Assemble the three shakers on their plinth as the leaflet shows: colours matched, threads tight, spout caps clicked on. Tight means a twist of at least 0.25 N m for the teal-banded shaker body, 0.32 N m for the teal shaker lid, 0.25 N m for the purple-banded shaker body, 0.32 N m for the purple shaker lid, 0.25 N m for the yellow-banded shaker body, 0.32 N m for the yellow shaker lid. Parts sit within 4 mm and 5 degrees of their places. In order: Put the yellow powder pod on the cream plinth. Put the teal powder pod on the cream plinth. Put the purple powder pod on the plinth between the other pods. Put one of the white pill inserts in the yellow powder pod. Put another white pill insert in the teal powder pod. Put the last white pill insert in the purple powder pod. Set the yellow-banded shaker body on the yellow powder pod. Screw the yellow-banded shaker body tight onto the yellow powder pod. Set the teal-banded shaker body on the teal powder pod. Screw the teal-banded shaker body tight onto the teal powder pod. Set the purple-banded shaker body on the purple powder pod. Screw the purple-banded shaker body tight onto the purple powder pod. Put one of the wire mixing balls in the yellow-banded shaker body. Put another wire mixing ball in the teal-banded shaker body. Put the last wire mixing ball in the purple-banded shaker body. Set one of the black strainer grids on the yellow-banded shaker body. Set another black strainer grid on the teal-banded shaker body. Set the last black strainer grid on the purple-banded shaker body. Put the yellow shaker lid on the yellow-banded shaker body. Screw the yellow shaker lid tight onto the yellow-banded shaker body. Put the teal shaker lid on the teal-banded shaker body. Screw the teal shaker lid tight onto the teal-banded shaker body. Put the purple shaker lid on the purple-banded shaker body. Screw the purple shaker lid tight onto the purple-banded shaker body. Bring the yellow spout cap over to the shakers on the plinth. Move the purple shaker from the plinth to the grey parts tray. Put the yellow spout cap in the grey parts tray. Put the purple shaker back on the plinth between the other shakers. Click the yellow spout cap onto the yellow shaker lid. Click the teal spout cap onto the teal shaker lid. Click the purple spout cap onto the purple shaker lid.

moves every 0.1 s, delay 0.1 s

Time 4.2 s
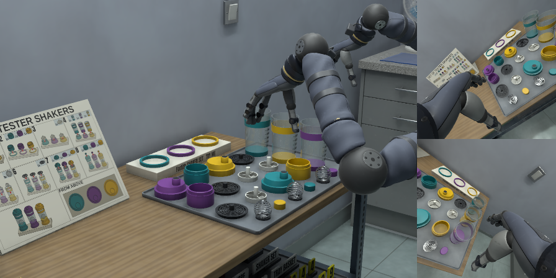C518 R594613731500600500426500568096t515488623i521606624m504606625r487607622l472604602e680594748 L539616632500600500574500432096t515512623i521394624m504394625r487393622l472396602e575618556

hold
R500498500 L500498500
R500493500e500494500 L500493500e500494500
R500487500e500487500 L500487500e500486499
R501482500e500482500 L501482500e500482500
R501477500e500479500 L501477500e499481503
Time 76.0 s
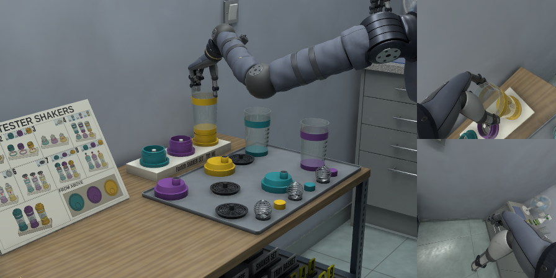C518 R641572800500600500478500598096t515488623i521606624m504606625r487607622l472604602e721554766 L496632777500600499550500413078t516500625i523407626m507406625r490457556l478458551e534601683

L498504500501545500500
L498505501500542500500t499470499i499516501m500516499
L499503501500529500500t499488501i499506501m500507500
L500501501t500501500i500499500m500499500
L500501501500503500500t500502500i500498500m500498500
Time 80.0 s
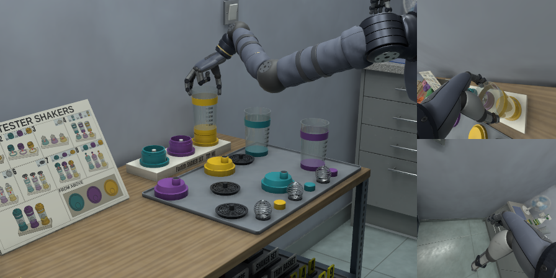C518 R641572800500600500478500598096t515488623i521606624m504606625r487607622l472604602e721554766 L496632777499600501599502485078t516498626i524405626m506404626r490458556l478458551e541605695

L499505500499551499500
L499505500500551499500
L499505499500550499500
L498505499499548499500e492488491
L498505500499546500500t499468498m500515499r500499500e495487503
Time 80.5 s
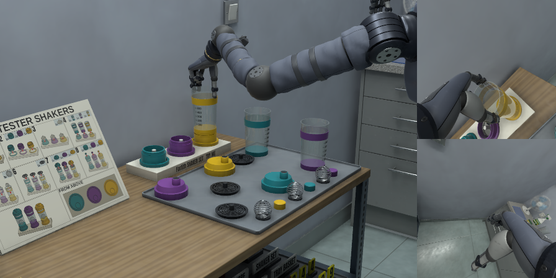C518 R641572800500600500478500598096t515488623i521606624m504606625r487607622l472604602e721554766 L496632777499600501547501412078t516498626i524406626m506404626r490458556l478458551e534601682

L498505500500545500500
L498505500499541499500t499476500i499512501m500511500
L498503500499525499500t500492501i500504501m500504500
L499501500500510500500t500501500i500499500m500499500r500501500
Lt500502500i500498500m500498500
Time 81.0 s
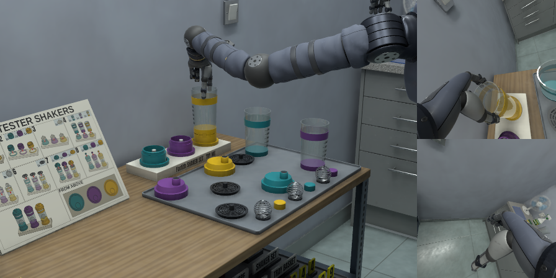C518 R641572801500600500478500598096t515488623i521606624m504606625r487607622l472604602e721554766 L496632777500600501485501401080t516499626i524405626m506404626r490457556l478458551e534596690

L499500499t499502500i500497500m500497500
Lt499503500i500497500m500496500
L500498500499497500500t499508498i500493499m500492500r500501502l501502502
L500497501499483500500t499510497i499493498r500501506l500501503
L500496500500468500500r500501506l500502506
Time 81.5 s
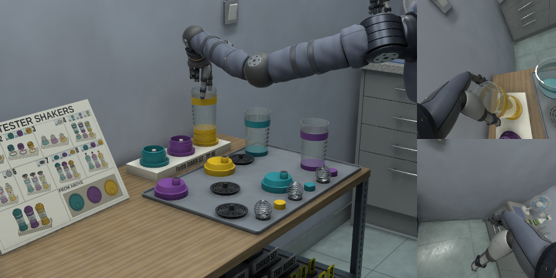C518 R641572801500600500478500598096t515488623i521606624m504606625r487607622l472604602e721554766 L496632777500600500489500401095t516507625i524397625m507397626r490459558l478459552e534597688

L501497499501458500500t500504499i500498499r500501503e499516480
L501498499501454500500r500500502l500500503
L501499501501452500500r500500502l501500502
L501500502500451500500r500500503
L501501501500450499500
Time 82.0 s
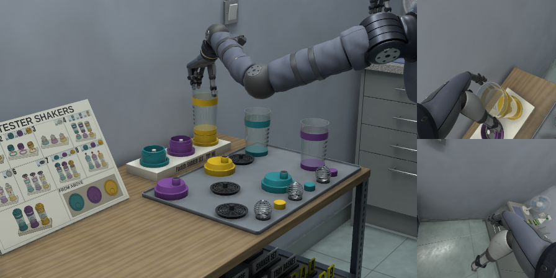C518 R641572800500600500478500598096t515488623i521606624m504606625r487607622l472604602e721554766 L496631777499600501565501424096t515513623i524394624m506394626r490460564l478461558e535603685

L500500501500449500500r500500502l500500501
L500500500500449500500
L501501500499450500500
L501502500499453500500
L501503501499458500500t500497501i500506502m500503500
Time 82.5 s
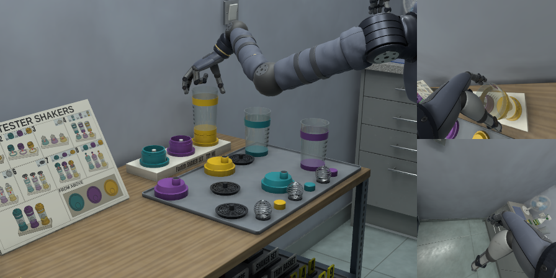C518 R641572801500600500478500598096t515488623i521606624m504606625r487607622l472604602e721554766 L495632777500600501600500507096t515512623i524394624m506394626r490460566l479461560e545602705

L501503500499473500500t500489501i500510501m500511499
Lt500488501i500509501
L501501499t500494500i500505500m500510500
Li500502500m500501500
Lt500488502i499506501m500506500r500500499l500500499
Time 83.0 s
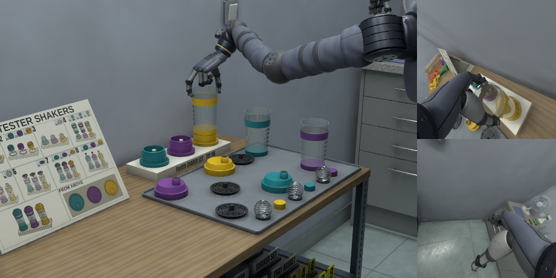C518 R641572801500600500478500598096t515488623i521606624m504606625r487607622l472604602e721554766 L496633777499600501592501539083t516503624i524404625m506405625r490460566l479461560e550599712

Lt500472501i499513501m500512499r500500497l500500497
Lt501461498i499518501m500518499l501500497
Lm500519499r500500497
L499501499500507499500t501463497i499520500m500520498r500500497l501499498
L499503499500523500500l500500498
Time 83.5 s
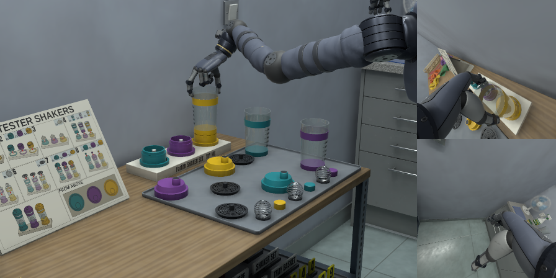C518 R641572801500600500478500598096t515488623i521606624m504606625r487607622l472604602e721554766 L496633777499600500593501537078t516499625i524406626m506405625r491460563l479461556e549600711

L500504499500537500500r500500497l500500498
L500504499500546500500i498518500r500500497l500500498e477514455
L499504499500550500500e477508454
L499504499499551500500t501464497i498517500m500518498r499499498l500499498e480502458
L499504500499550500500t500465497r499499498l500499498e483497465
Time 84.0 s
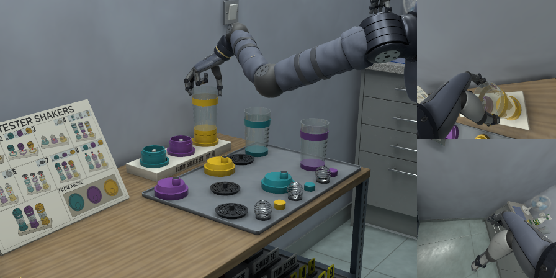C518 R641572800500600500478500598096t515488623i521606624m504606625r487607622l472604602e721554766 L496633777499600500593501463078t516500625i524407626m506406625r491460559l479460553e538605690

L499504500500550500500
L498504499500550499500t500467498i499516501m500517499r500499499l500499499
L498504499500548499500t500469499i499514501m500516499l500499499
L498504500500546500500t499473500i499513501m500514500r500498499
L499504500500544500500t499474500
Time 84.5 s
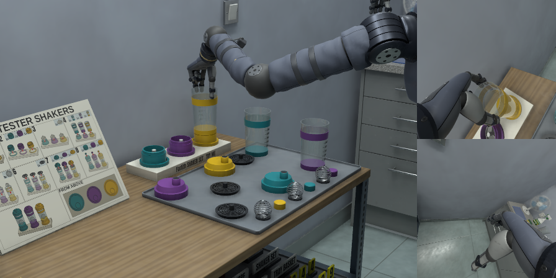C518 R641572800500600500478500598096t515488623i521606624m504606625r487607622l472604602e721554766 L496633777500600500528500404079t516500625i524407626m506406625r490458557l478458551e534601684

L499504501500538500500t499483501i499508501m500509500r500499500
L499502501500522500500t500496500i500502500m500502500r500501500
L500500500500508500500t500501500i500499500m500499500
Lt500502500i500497500m500497500r500501500
Lt500502500i500496500m500496500
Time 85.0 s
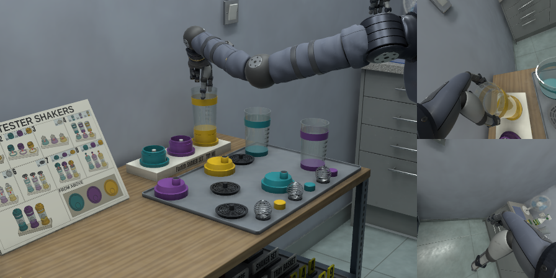C518 R641572801500600500478500598096t515488623i521606624m504606625r487607622l472604602e721554766 L496633777499600501484500401082t517503624i524406625m506404625r490458556l478458551e535597691

L500498500t499504500i500495500m500495500r500500501l500501501
L500497500500495500500t499509499i500491499m500491500r500501502
L500496500500480500500r500501506l501502505e495504482
L501497500500466500500r500501505l501501503e495510476
L501498499500457499500l501501506e500515483
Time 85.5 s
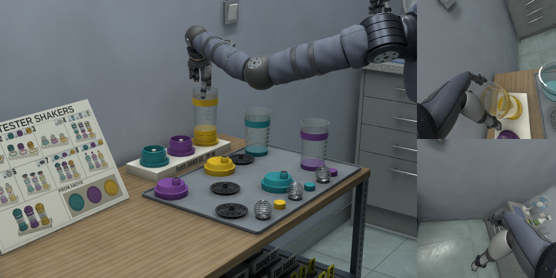C518 R641572801500600500478500598096t515488623i521606624m504606625r487607622l472604602e721554766 L496632777499600500512500401096t515512623i524395624m506394625r490460561l479460555e534599685

L501499500501453499500r500500502
L501499501501451500500r500500502l500501504
L501500501500451500500r500500502l500500502
L500500501500450500500r500500502
L500500501500450500500r500500502
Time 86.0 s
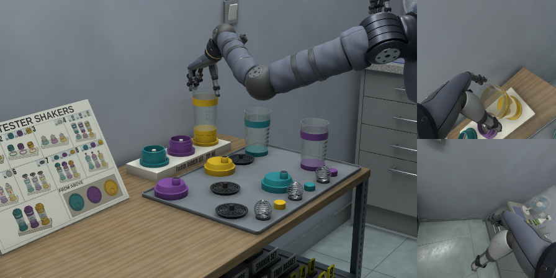C518 R641572801500600500478500598096t515488623i521606624m504606625r487607622l472604602e721554766 L496631777500600501580501440096t515512623i524395624m506394625r490460564l479461559e537605688

L501501501500450500500
L501502500499450500500
L501502500499453500500
L501502500499460500500t500490501i500505501m500505500
L501502500499477500500i500512501m500512500
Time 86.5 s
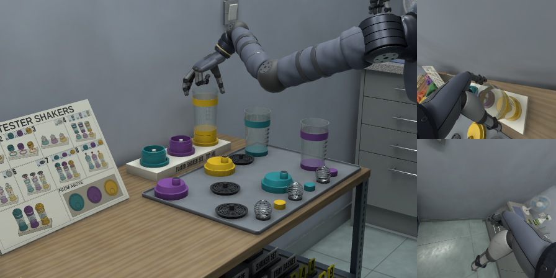C518 R641572801500600500478500598096t515488623i521606624m504606625r487607622l472604602e721554766 L495632777499600501597500526096t515512623i524395625m506394625r490460566l479461560e548600710

L501502500i500512501m500512500
Lt499494500i500504500m500505500
Lt500497501i500499500
L501500500t500483502i499506501m500506500r500500499l500500499
Lt501470500i499514501m500514499r500500497l500500497
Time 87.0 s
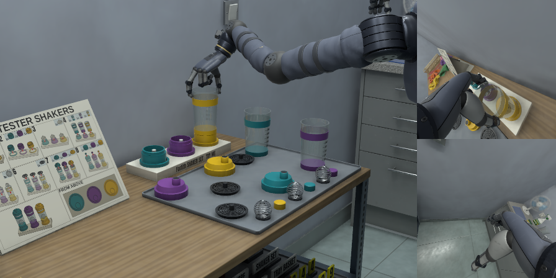C518 R641572801500600500478500598096t515488623i521606624m504606625r487607622l472604602e721554766 L495633777499600501592501538083t515502624i524405626m506404625r490460566l479461560e550599712

Lt501461496i499520500m500520498l501500497
Lr500500497
L499502499500510500500t502457494i498522500m499522497r500500497l501499498
L499505499500526500500t502456494i498523500m499523497l501500498
L500507499500538500500r500500497l500500498
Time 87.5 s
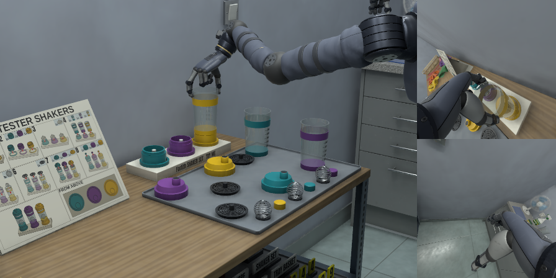C518 R641572801500600500478500598096t515488623i521606624m504606625r487607622l472604602e721554766 L496633777499600501596501528078t515499625i523406625m506405625r490460561l479460556e547603707

L499508499499545499500m500522498r500500497l500500498
L498509499499548499500
L499510499499548500500r500499498l500499498
L499511500499548500500
L498511500499548500500
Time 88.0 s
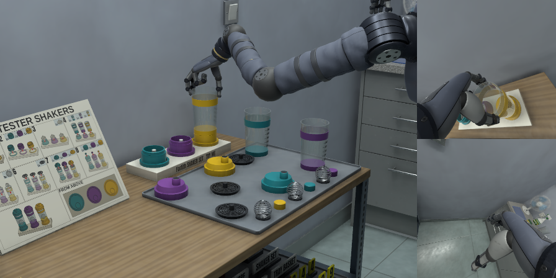C518 R642572800500600500478500598096t515488623i521606624m504606625r487607622l472604602e721554766 L496633777499600500579501439078t516499625i523406625m506405625r491459558l479459552e538606687

L498512499499548500500r499499499l500499499
L497512500500548500500
L497512500500548499500
L497512501499546500500t497455494r500499499l500500499
L498512501499539500500
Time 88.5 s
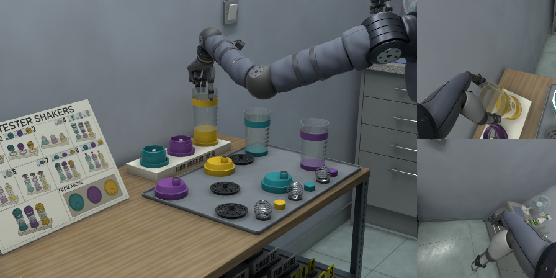C518 R642572800500600500478500598096t515488623i521606624m504606625r487607622l472604602e721554766 L496633777499600501513501401078t520499625i522406625m505406625r490458557l478458552e535601687

L500512501500523500500t494455493i500523500r500499499
L500512501500509500500
Lt493455493i501523500
hold
L500511501t495470498i501515501m501514499
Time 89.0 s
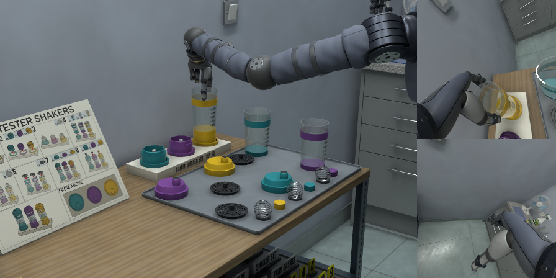C518 R642572800500600500478500598096t515488623i521606624m504606625r487607622l472604602e721554766 L496633777499600501486501401078t519499625i523406625m505406625r490457556l478459551e536598691

L500507501t499493500i500503500m500503500
L499503500t501501500i499499500m500499500
L499502500t501502500i499497500m500498500
Lt500503500i499497500m500497500
Lt500505500i500495500m500495500r500500501l500500501
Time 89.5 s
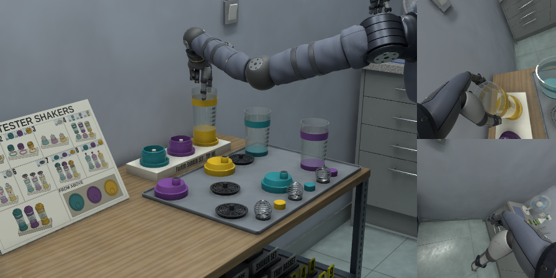C518 R641572801500600500478500598096t515488623i521606624m504606625r487607622l472604602e721554766 L495634777499600501484501401084t520503624i522404625m505404625r490457556l478459551e535598691

L501499500t498510498i501495500m500490500r500500503l500501504
Lt497508499i501495500r500501504l500501503
L501499500t497505499i501495499m501495500r500502507l501502505
Lt498501500r500501504l501500503
Lr500499503l500500503
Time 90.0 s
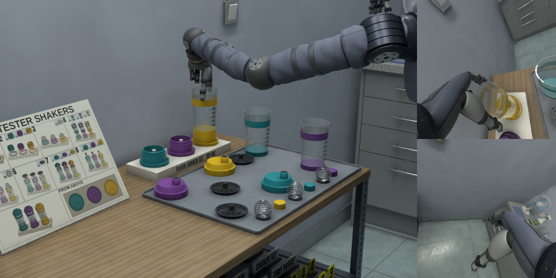C518 R641572801500600500478500598096t515488623i521606624m504606625r487607622l472604602e721554766 L496634777499600501484501401096t516513623i523395625m506394625r490459563l478460556e535598691

Lr500500502l500500502
Lt499499500r500500502
hold
Lr500501501l501500501
L500496500499500499500r500501501
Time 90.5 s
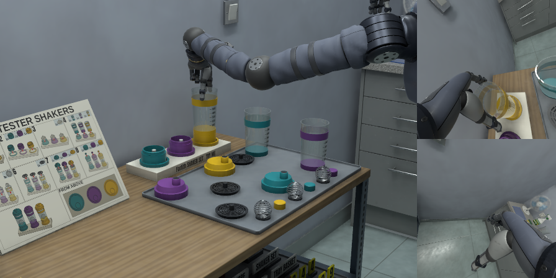C518 R641572801500600500478500598096t515488623i521606624m504606625r487607622l472604602e721554766 L496634777499600501484501401096t515512623i523396625m506394625r490459565l478460558e535598691

L500489500t501500500
L507480499500498500500
L518474496500495500500t500501500l500501501
L532481492499492500500
L544494489500489500500
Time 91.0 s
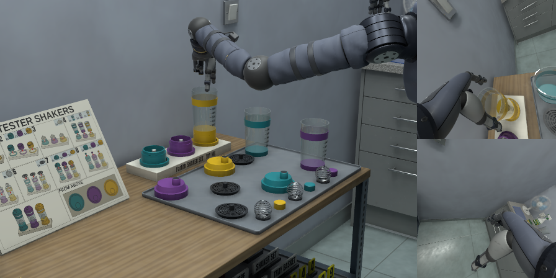C518 R641572801500600500478500598096t515488623i521606624m504606625r487607622l472604602e721554766 L506624775500600499493499400096t515513623i523396625m506394625r490460566l479461560e534599685

L550508488500488499500
L551518488500487499500
L550522489500487499500
L550523489500488499500
L541519491500490499500
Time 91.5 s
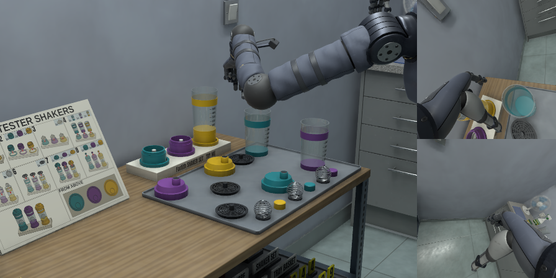C518 R641572801500600500478500598096t515488623i521606624m504606625r487607622l472604602e721554766 L530633769500600500515500401096t515513623i523396625m506394625r490460566l479461560e534608669

L528513494500493499500
L515507497
L506503499499499500500
hold
hold
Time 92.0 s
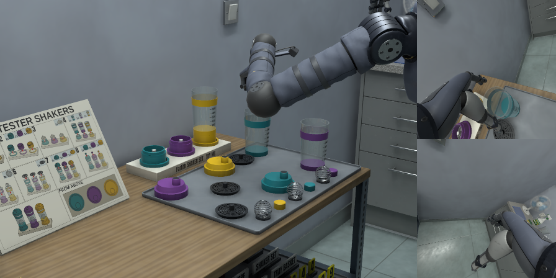C518 R641572801500600500478500598096t515488623i521606624m504606625r487607622l472604602e721554766 L538637767500600499522499402096t515513623i523396625m506394625r490460566l479461560e535611667

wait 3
L500499500
hold
hold
L500501500
L499508500
L499517500501500500500
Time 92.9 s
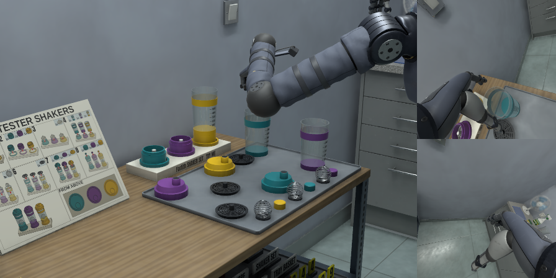C518 R641572801500600500478500598096t515488623i521606624m504606625r487607622l472604602e721554766 L538638767500600500521499402096t515513623i523396625m506394625r490460566l479461560e535611667

L500521500
L500519500
L500514500
L500509500t500496501i500504500m500504500
L500506500t500488501i500512500m500512500
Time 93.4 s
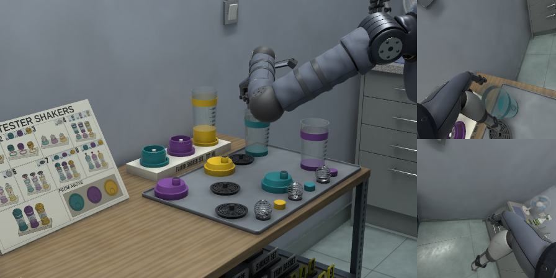C518 R641572801500600500478500598096t515488623i521606624m504606625r487607622l472604602e721554766 L538647768500600500521500402096t515512623i523397625m506395625r490460566l479461560e537614665

L500505500t500489501m500512500
Lt500494500m500505500
Li500496500
Lt500485502i500504502m500506500r500500499l500499498
Lt501472501i500512502m500513500r500500497l501500497
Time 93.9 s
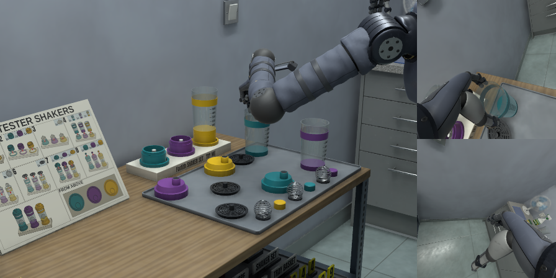C518 R641572801500600500478500598096t515488623i521606624m504606625r487607622l472604602e721554766 L538648767500600500521500402082t515502624i523404626m506405625r490460566l479461559e537614665

Lt502463499i499519501m500518499l501500497
Lt502463497m500518498r500500497l501499497
L500499500t502462496i499519500m500518497r500500497l501500497
L500493500l500500498
L500484500m500518498r500500497l500500498
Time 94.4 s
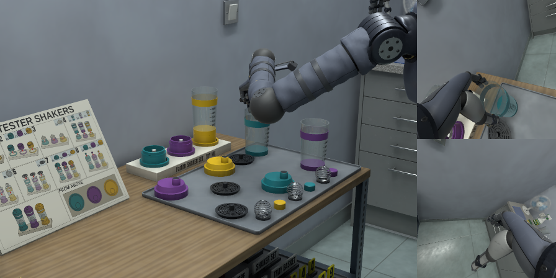C518 R641572801500600500478500598096t515488623i521606624m504606625r487607622l472604602e721554766 L538647768500600500521500402078t515499625i524405626m507406625r490460561l479461555e537614665

L497470498500498501500t501466498i498518501m499517499l500500498
L493457496500496501500t501469499i498516501m499515499r500499497l500499498
L485448492500493500500t501472499i498514501m500514499l500499498
L476445488500490500500t501474499i499514501
L472445486500488500500m500513499r499499499l500499499
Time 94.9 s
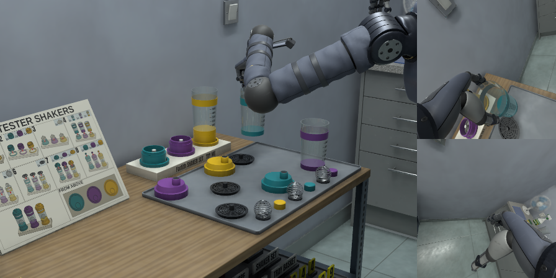C518 R641572801500600500478500598096t515488623i521606624m504606625r487607622l472604602e721554766 L531624764499600500531501405079t515499625i523405625m506406625r490459557l479460552e532605666

L471445486500487500500m500513499
L471445486500487499500t501475500i499513501r500499499l500499499
L470447485499486500500t501476500m500512499r500498499
L463456482499483500500
L456470478500480500500
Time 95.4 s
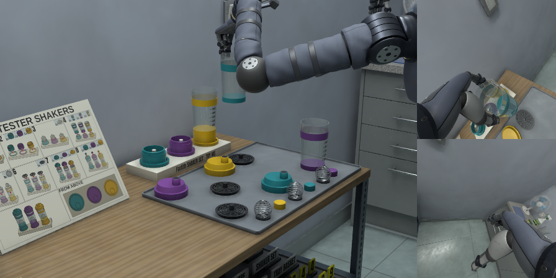C518 R641572801500600500478500598096t515488623i521606624m504606625r487607622l472604602e721554766 L511594755500600500559500419079t515500624i524405626m506406625r490457556l478458551e528592669

L450491475500478500500
L446509473500476501500
L446520473500476501500
L447524474500477500500
L448525475500477500500
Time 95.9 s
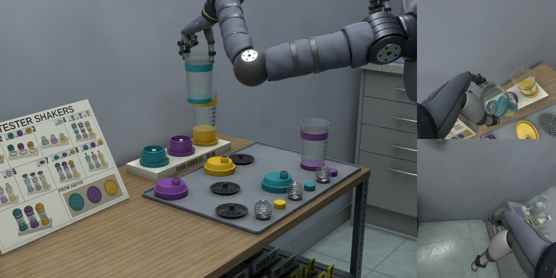C518 R641572801500600500478500598096t515488623i521606624m504606625r487607622l472604602e721554766 L485600741501600500586500449079t515500624i524405626m506406625r490457556l478458551e526588659

L448525475500477501500
L449525475500477501500
L452524477499478501500
L463519483499483501500
L477512489500489501500
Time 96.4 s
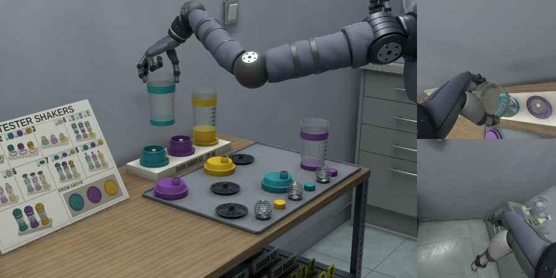C518 R641572801500600500478500598096t515488623i521606624m504606625r487607622l472604602e721554766 L460613729501600500599499486079t515500624i524405626m506406625r490457556l478458551e526590661

L490506495
hold
hold
L500499500
hold
